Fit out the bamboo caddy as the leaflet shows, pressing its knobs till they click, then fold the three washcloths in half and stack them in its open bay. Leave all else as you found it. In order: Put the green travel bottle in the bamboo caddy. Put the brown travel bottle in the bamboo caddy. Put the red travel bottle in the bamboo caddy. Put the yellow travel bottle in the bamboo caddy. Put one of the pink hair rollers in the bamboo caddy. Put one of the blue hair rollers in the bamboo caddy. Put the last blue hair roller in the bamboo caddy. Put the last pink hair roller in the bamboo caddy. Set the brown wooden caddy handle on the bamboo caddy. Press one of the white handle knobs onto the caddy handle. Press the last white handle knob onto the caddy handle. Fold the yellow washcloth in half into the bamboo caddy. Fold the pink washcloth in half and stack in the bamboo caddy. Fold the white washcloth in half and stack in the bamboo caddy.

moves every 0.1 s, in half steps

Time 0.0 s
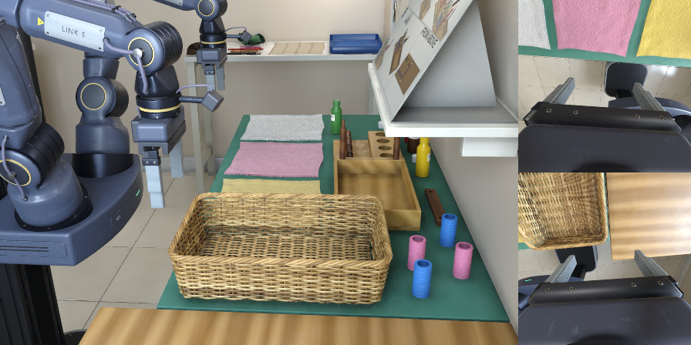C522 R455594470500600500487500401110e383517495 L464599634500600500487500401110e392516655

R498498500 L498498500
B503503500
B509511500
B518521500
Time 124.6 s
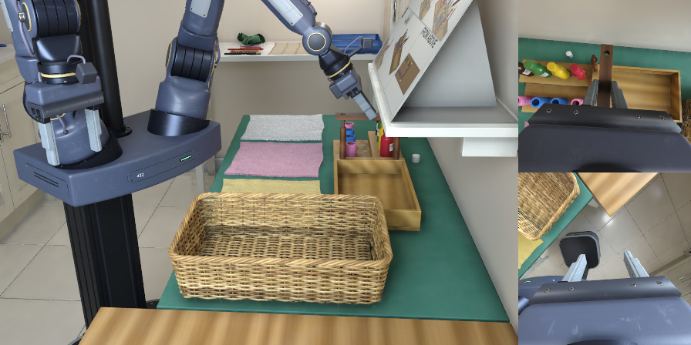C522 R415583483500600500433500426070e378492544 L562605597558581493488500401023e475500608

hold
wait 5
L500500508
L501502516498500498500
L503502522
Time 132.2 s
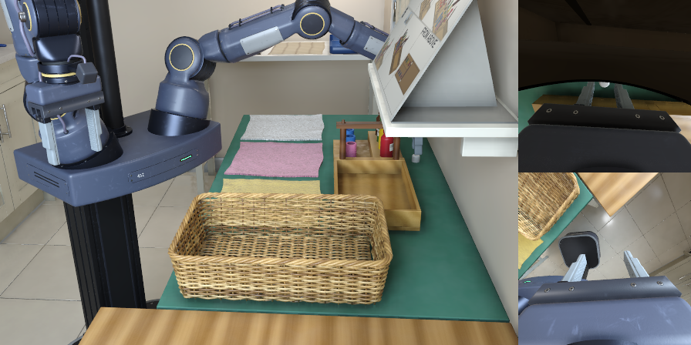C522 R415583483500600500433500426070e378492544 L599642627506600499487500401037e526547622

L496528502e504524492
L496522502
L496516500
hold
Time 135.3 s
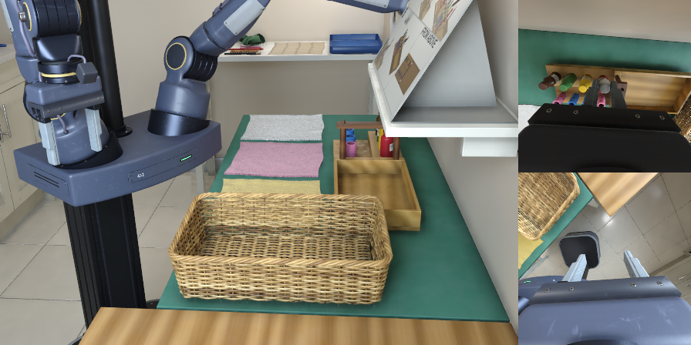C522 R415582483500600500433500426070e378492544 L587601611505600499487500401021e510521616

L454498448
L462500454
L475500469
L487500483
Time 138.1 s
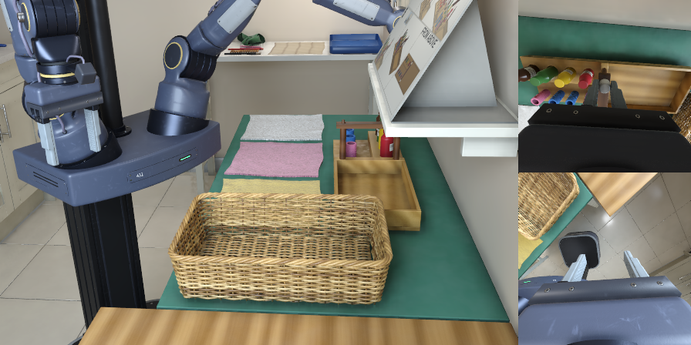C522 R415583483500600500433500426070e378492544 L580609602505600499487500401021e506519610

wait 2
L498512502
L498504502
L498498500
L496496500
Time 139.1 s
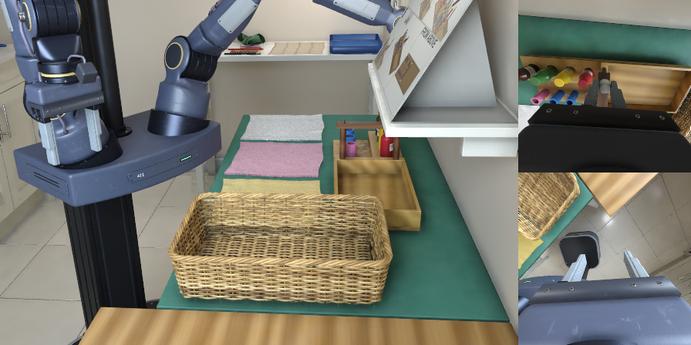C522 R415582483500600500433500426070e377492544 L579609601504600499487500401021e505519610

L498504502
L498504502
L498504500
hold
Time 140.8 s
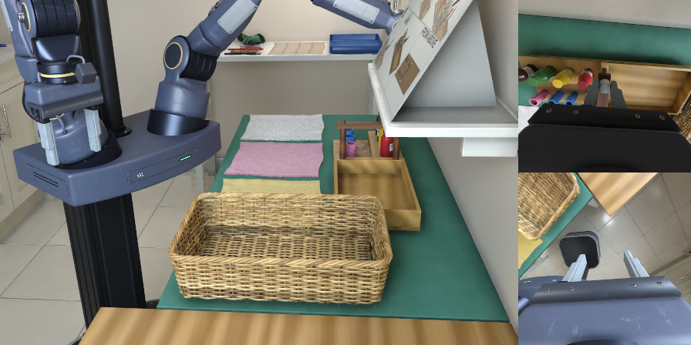C522 R415583483500600500433500426070e378492544 L579611602505600499487500401021e506519610

L500514500
L500518500
L500520500
L500522500
hold
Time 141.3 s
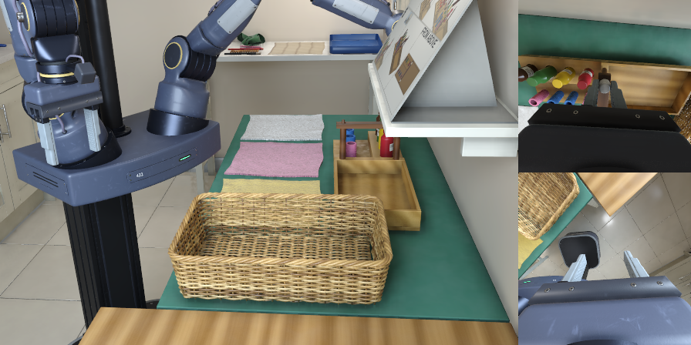C522 R415583483500600500433500426070e378492544 L579611602505600499487500401021e506520610

L502524500
hold
L500526500
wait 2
L502520500
L502514500
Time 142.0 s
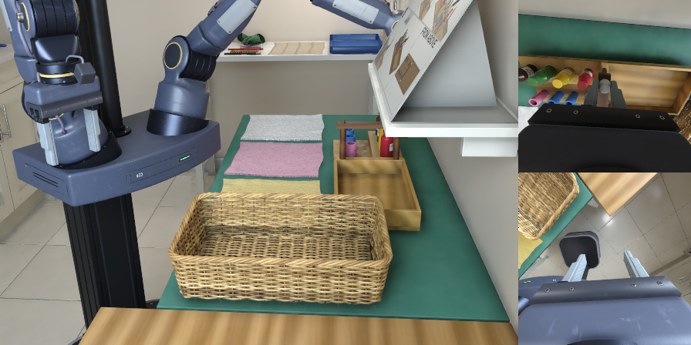C522 R415583483500600500433500426070e378492544 L579611602505600500487500401021e506520610

L502508500
L500502500
L500498500
L502496500
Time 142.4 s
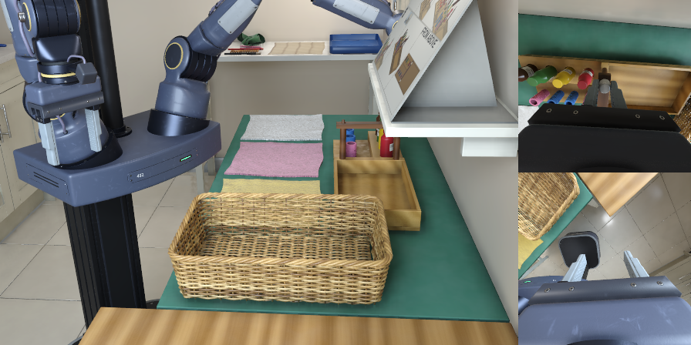C522 R415583483500600500433500426070e378492544 L579611602504600500487500401021e506519610

L502494500
L500492500
hold
L502490500
hold
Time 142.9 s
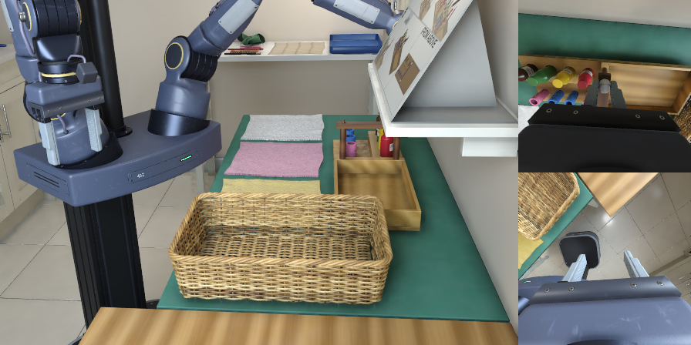C522 R415582483500600500433500426070e378492544 L579611602504600500487500401021e506519610

hold
hold
L502490500498500498515
hold
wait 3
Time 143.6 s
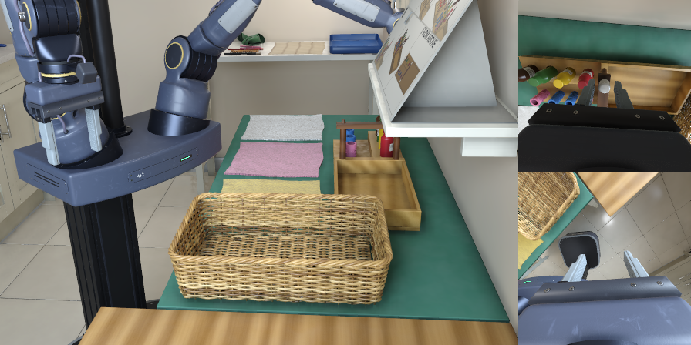C522 R415582483500600500433500426070e377492544 L580610602505600499487500401036e506519610

hold
hold
hold
L496490500
L498480504
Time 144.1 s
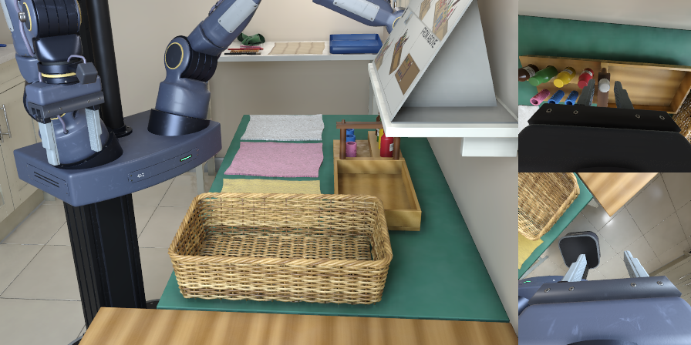C522 R415583483500600500433500426070e378492544 L579609601505600499487500401036e505518610

L499472514
L501472532
L503482562
L506496588e509498530
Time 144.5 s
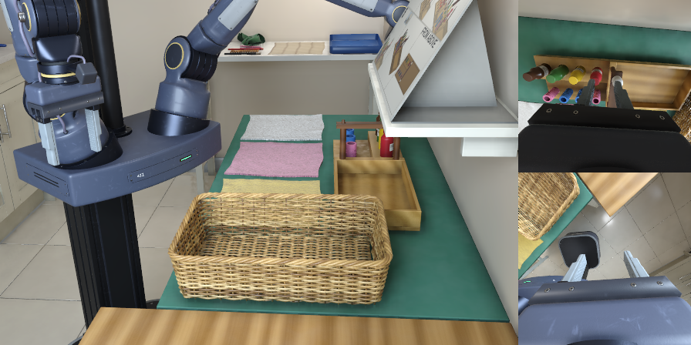C522 R415583483500600500433500426070e378492544 L580604611505600499487500401036e505516615

L508504600
L507504602
L505506604
L505510604
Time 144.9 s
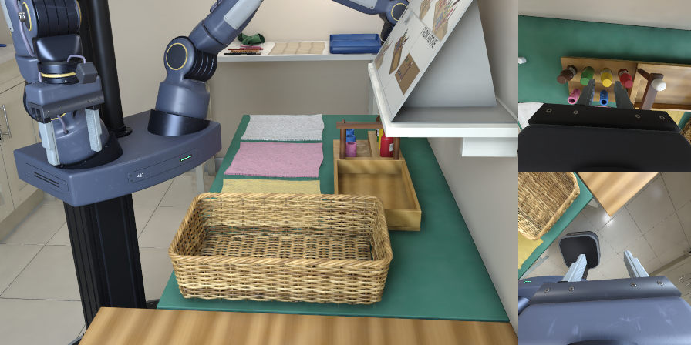C522 R415583483500600500433500426070e378492544 L582606633505600499487499401036e508516623

L507510606
L507510604
L507512608
L507512604
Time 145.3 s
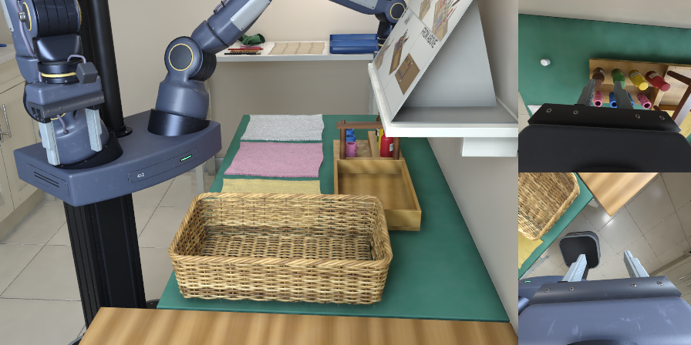C522 R415582483500600500433500426070e378492544 L585609656505600499487499401036e512520633

L507512608
L507514606
L506524596
L506534590
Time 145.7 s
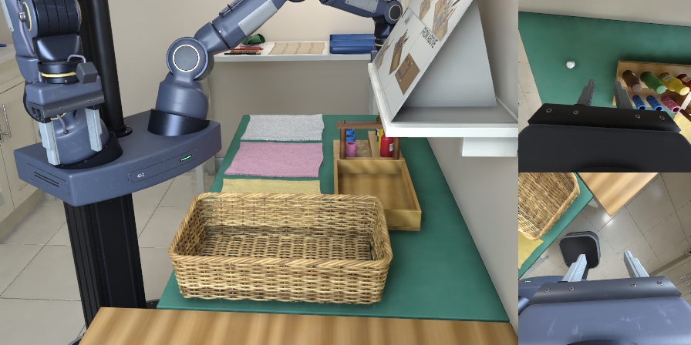C522 R415582483500600500433500426070e378492544 L587613677505600499487499401036e517527644

L508544584
L508550580
L507552576
L505552568
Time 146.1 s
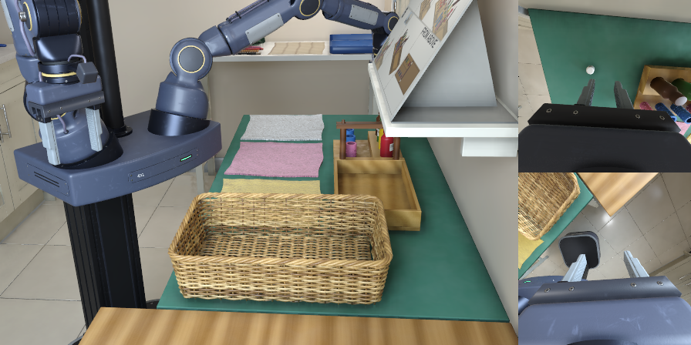C522 R416582483500600500433500426070e378492544 L589624695504600499487499401036e522540655

L504558554
L502556534
L501546520
L500530510
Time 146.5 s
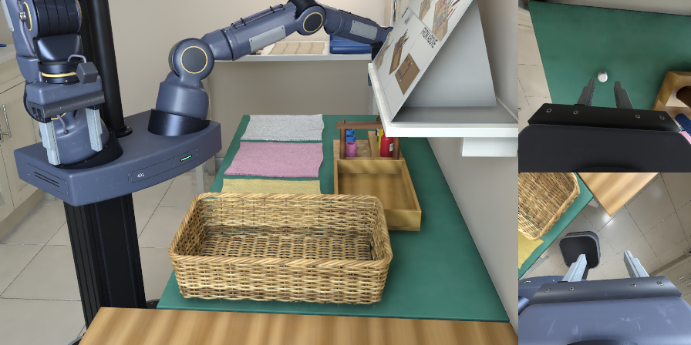C522 R416582483500600500433500426070e378492544 L590636701504600499487499401036e525551662

L498514506
L498506502
hold
L498500500
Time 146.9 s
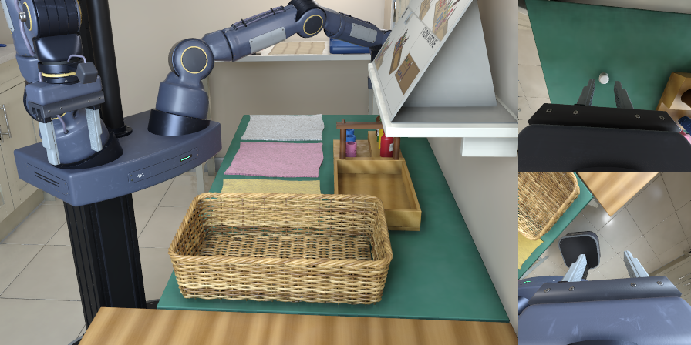C522 R416582483500600500433500426070e378492544 L590638702505600499487500401036e525553662

hold
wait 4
L498496498
hold
hold
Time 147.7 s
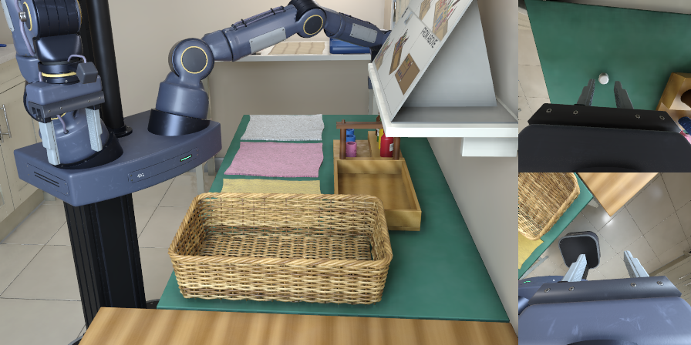C522 R416582483500600500433500426070e378492544 L590638702505600499487500401036e525553662

hold
L498504500
L498512500
L498520500
L498526500502500498500
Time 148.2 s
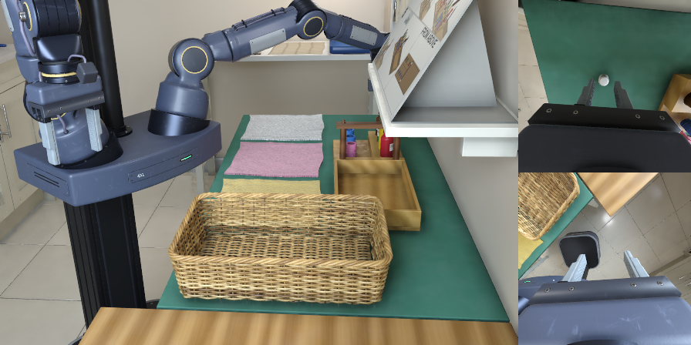C522 R416582483500600500433500426070e378492544 L590640702505600499487500401036e525555662

L498530502e506518494
L498530500e506522496
L498524500e504518500
L498516500e502512500
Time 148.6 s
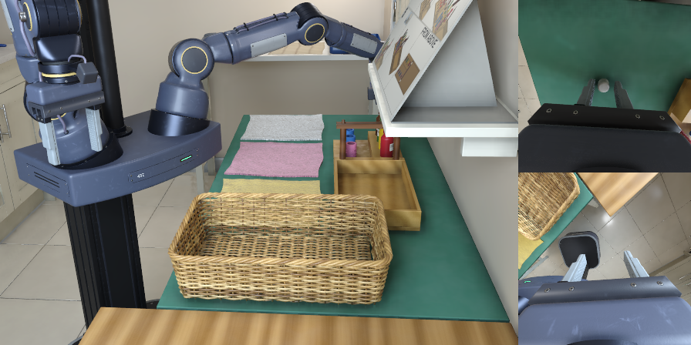C522 R416582483500600500433500426070e378492544 L590647702505600500487500401036e527558662

hold
L496500500
L496498500
hold
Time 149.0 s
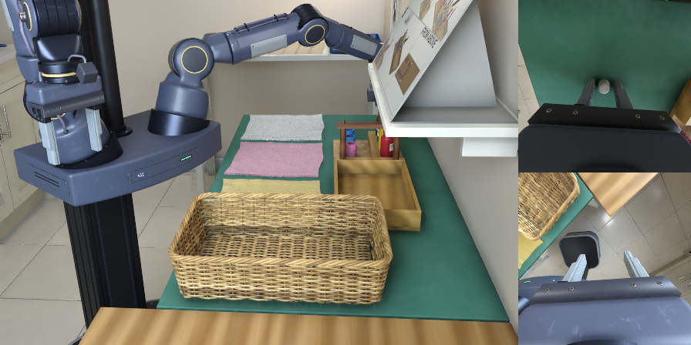C522 R415582483500600500433500426070e378492544 L590648702506600500487501401036e527559662

L498498500500500500464
hold
hold
hold
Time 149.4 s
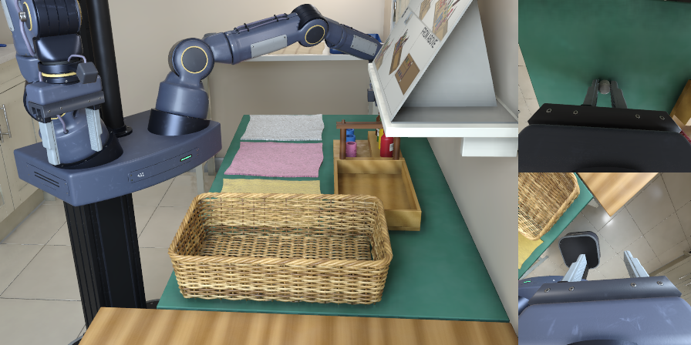C522 R416582483500600500433500426070e378492544 L590648702505600500487501401021e527559662

hold
hold
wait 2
L496482498
L492462494
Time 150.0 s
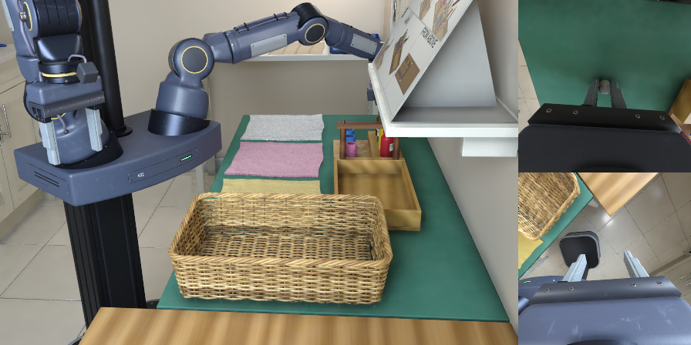C522 R416582483500600499433500426070e378492544 L590646702505600500487501401021e527558662

L488440489
L485428485
L475424473
L466428458
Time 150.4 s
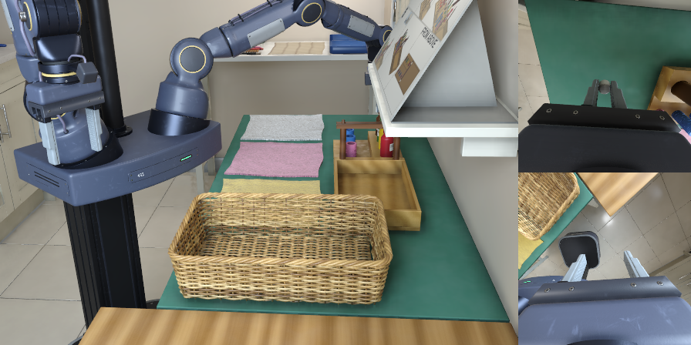C522 R416582483500600499433500426070e378492544 L586631697506600500487501401021e524544657

L458430446
L455434440
L451434436
L451434434e450422456
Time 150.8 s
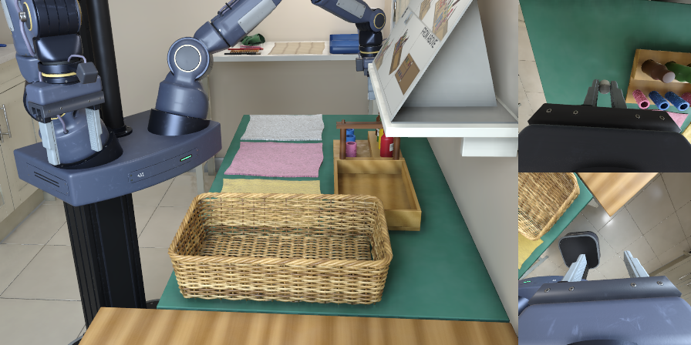C522 R415582483500600499433500426070e378492544 L577618684506600500487501401021e515525649

L453438432e448430458
L453446428
L456460418
L462474410
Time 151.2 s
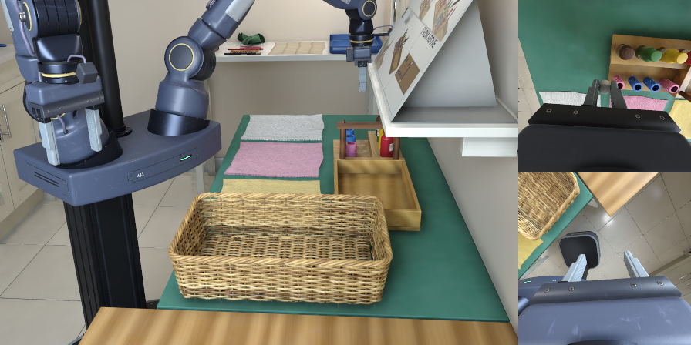C522 R415582483500600499433500426070e378492544 L567608668506600500487501401021e503511641

L462480402
L462482402
L462484402
L464484404
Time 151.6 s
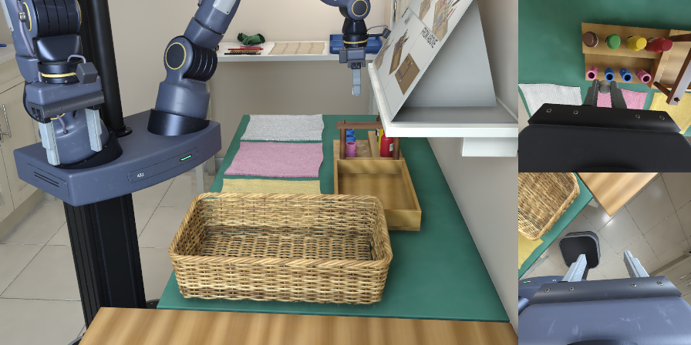C522 R415583483500600500433500426070e378492544 L559604646506600500487501401021e493503636

L464482402
L462482400e463482474
L462484402
L464488406
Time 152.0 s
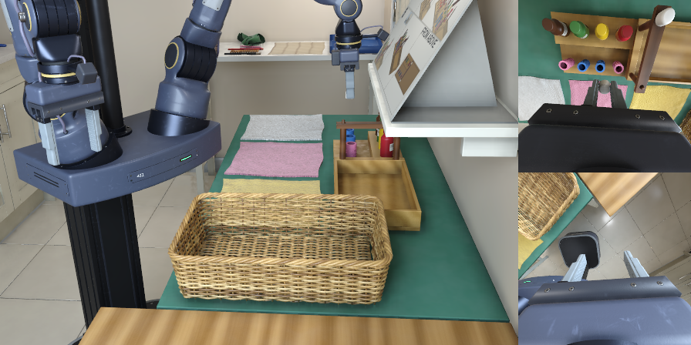C522 R415583483500600500433500426070e378492544 L552601625506600500487501401021e484499631

L468492410
L473498421
L477502431
L482504445
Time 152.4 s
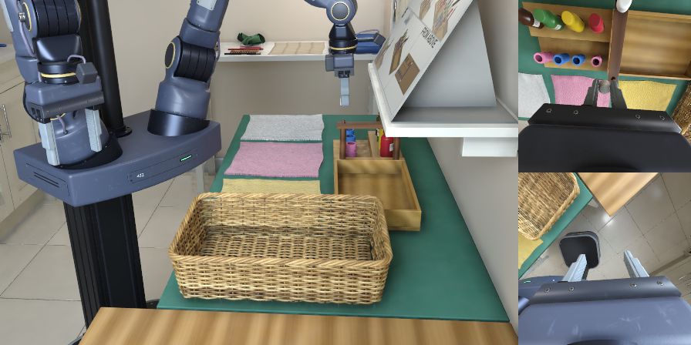C522 R415583483500600500433500426070e378492544 L546601609506600500487501401021e481498626

L490502466
L495502484
hold
L498500498
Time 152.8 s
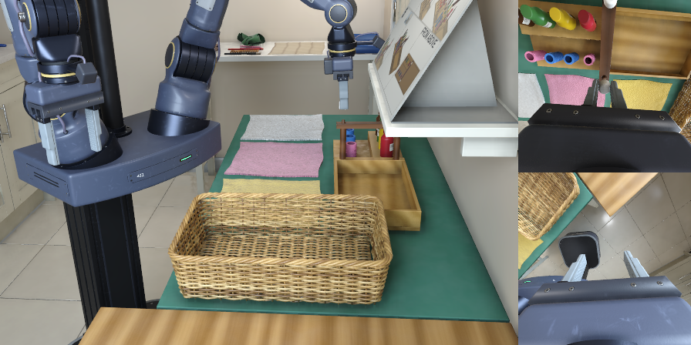C522 R415583483500600500433500426070e378492544 L545602605505600500487501401021e481498624

hold
hold
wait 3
L500500504
hold
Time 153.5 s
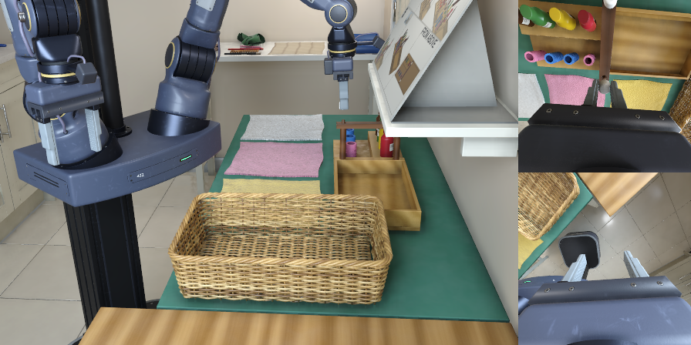C522 R415583483500600500433500426070e378492544 L546602605505600500487501401021e481498624

hold
hold
L498506502
L498514502
L500522502
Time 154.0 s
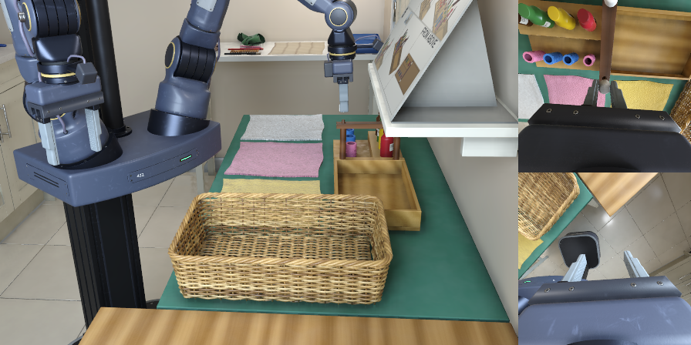C522 R415583483500600500433500426070e378492544 L546604605505600500487501401021e482498623

L500526502
L500524502
L498518502
L498512502
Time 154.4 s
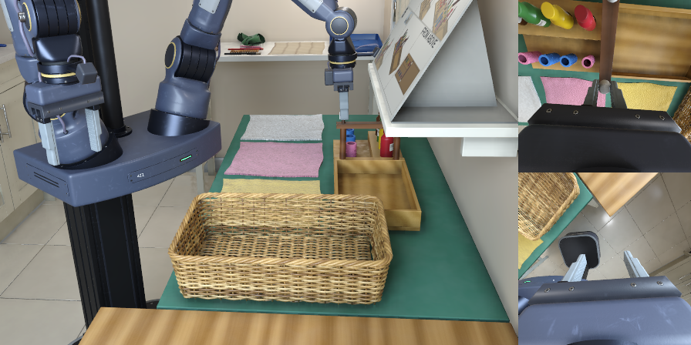C522 R415583483500600500433500426070e378492544 L546609606505600500487501401021e484500621

L498508502
L500506502
L500506502
hold
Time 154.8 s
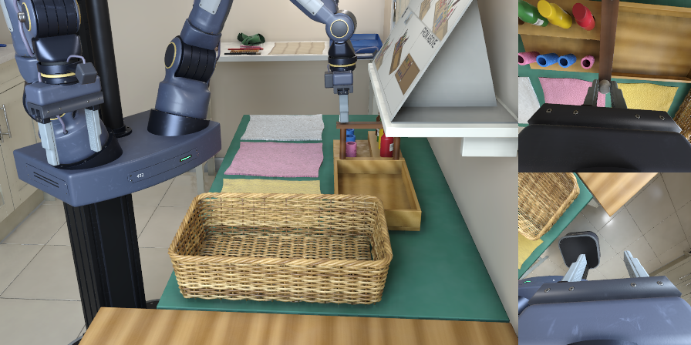C522 R415583483500600500433500426070e378492544 L546610606505600500487501401021e485501620

hold
hold
L500502504
L500506504
L500510502
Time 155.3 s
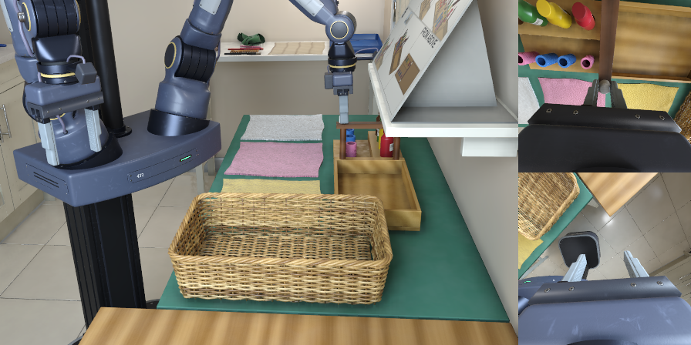C522 R415583483500600500433500426070e378492544 L546611606505600500487500401021e485501620

L500514502
L500518502
L500522504
L500524504
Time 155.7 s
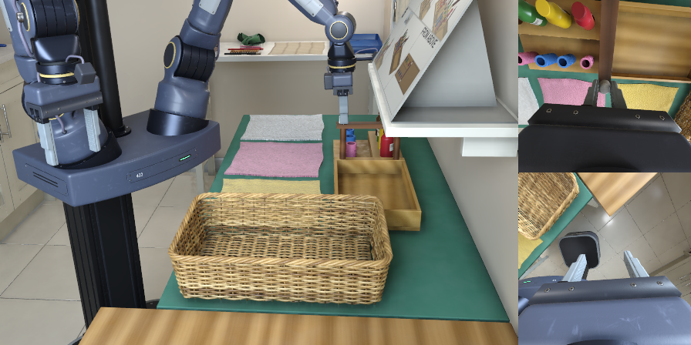C522 R415583483500600500433500426070e378492544 L546611605506600499487500401021e486501620

hold
L500526504
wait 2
L500520504
L500514504
L500508504
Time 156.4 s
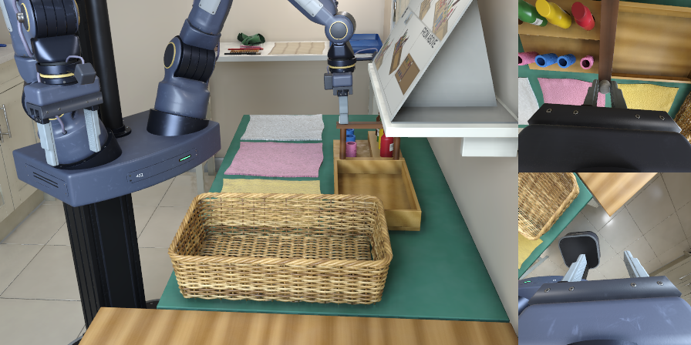C522 R415583483500600500433500426070e378492544 L546611605506600500487500401021e486501620

L500502504
L500498504
L500496504
L500494504
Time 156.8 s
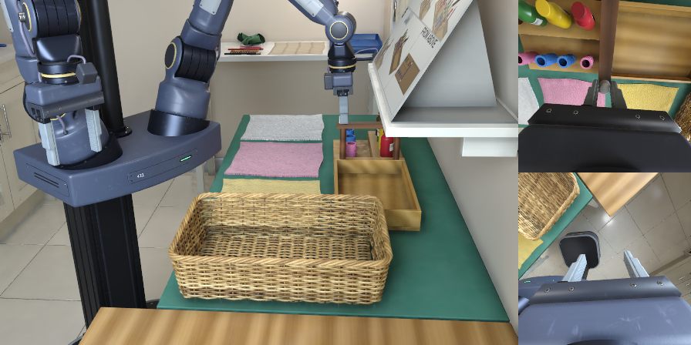C522 R415583483500600500433500426070e378492544 L546611605505600500487500401021e485501620

L500492504
hold
L500492504
hold
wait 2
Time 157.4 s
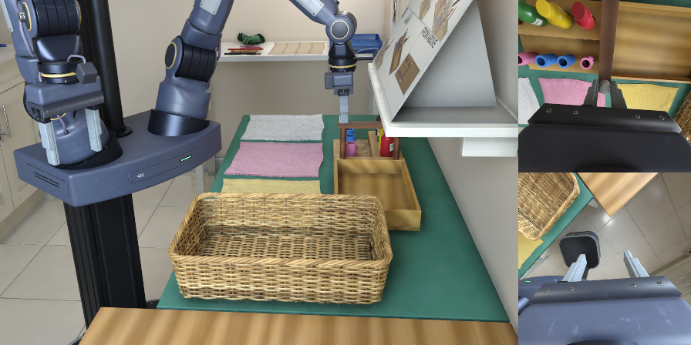C522 R415582483500600500433500426070e377492544 L546611605505600500487500401021e485501620

L498494504502500498519
hold
hold
L500492504500500500500
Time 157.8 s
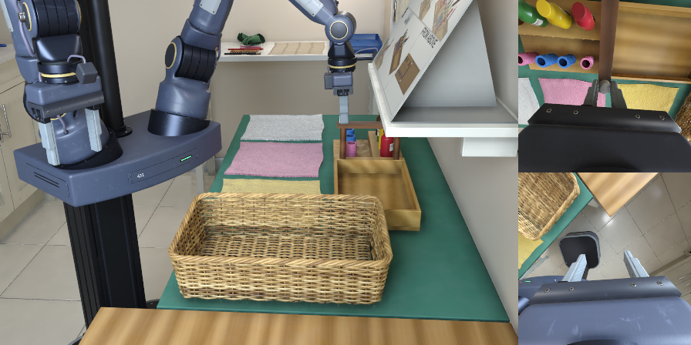C522 R415583483500600500433500426070e377492544 L546611606506600500487501401024e485501620

hold
hold
hold
hold
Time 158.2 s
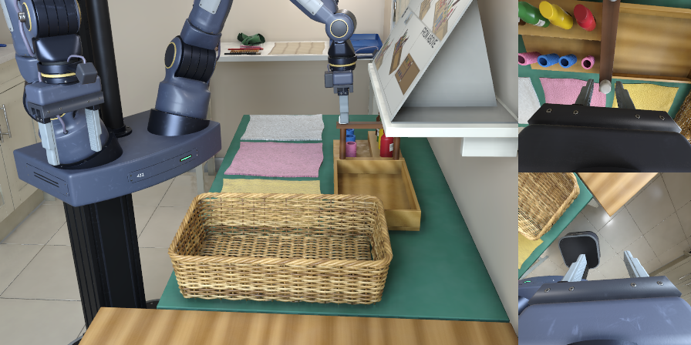C522 R415583483500600500433500426070e378492544 L546610606506600500487501401040e485500621

hold
hold
L498492500
L498484500
L498474502
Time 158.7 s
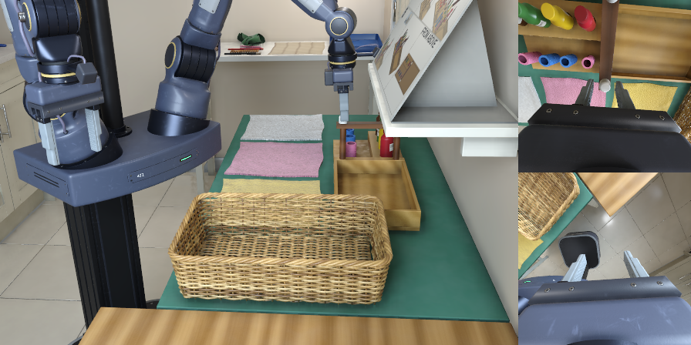C522 R415583483500600500433500426070e378492544 L546608606506600500487501401040e484500621

L496468502500500500506
L490464502
L482466503500500500510
L480472503
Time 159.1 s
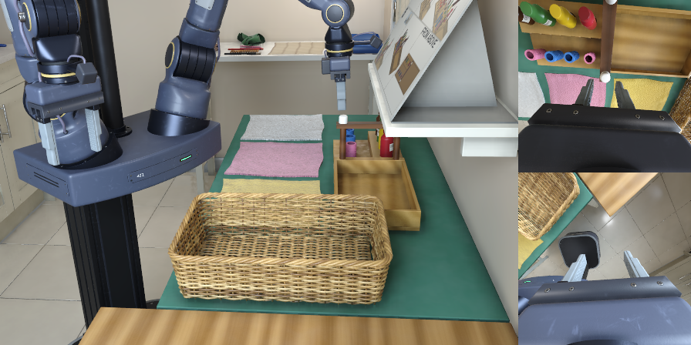C522 R415583483500600500433500426070e378492544 L544601606506600500487501401040e480497625

L484480503
L492490502
L496496502
hold
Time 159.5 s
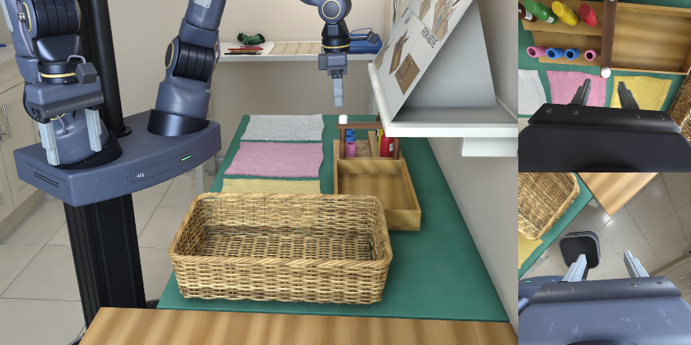C522 R415583483500600500433500426070e378492544 L542599606506600500487501401050e478496627

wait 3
B500501503
B500502512
B499505525
B499507538
